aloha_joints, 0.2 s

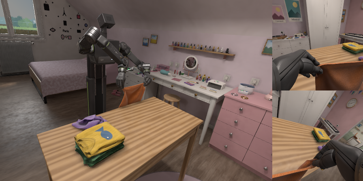R joints 117 12 -137 104 74 -72 146, 543 -116 986, 13 3 -99, 62 -78 6, 0, tips 11 31 105, 14 42 105, 4 43 106, -10 38 102, -23 39 92. L joints 33 39 -38 108 47 -51 56, 561 94 981, 8 -64 -76, -99 0 -11, 0, tips 13 -35 106, 16 -46 107, 4 -44 107, -11 -38 102, -23 -40 92. Torso joints 763. Base. Camera 1360 -751 1387, -67 64 -37, 66 74 8
[0.576, 0.688, -0.656, 1.891, 0.817, -0.890, 0.969, 0.00, 0.013, -0.035, 0.106, 0.016, -0.046, 0.107, 0.004, -0.044, 0.107, -0.011, -0.038, 0.102, -0.023, -0.040, 0.092, 2.047, 0.210, -2.392, 1.817, 1.295, -1.254, 2.544, 0.00, 0.011, 0.031, 0.105, 0.014, 0.042, 0.105, 0.004, 0.043, 0.106, -0.010, 0.038, 0.102, -0.023, 0.039, 0.092, 0.763, 0.000, 0.000, 0.000]

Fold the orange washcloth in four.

[0.656, 0.621, -0.691, 1.731, 0.827, -0.864, 0.887, 0.00, 0.015, -0.058, 0.097, 0.016, -0.033, 0.102, 0.004, -0.035, 0.103, -0.011, -0.039, 0.102, -0.023, -0.040, 0.092, 1.967, 0.223, -2.369, 1.676, 1.243, -1.216, 2.493, 0.00, 0.015, 0.050, 0.098, 0.016, 0.031, 0.101, 0.004, 0.036, 0.104, -0.010, 0.038, 0.102, -0.023, 0.039, 0.092, 0.763, 0.000, 0.000, 0.000]
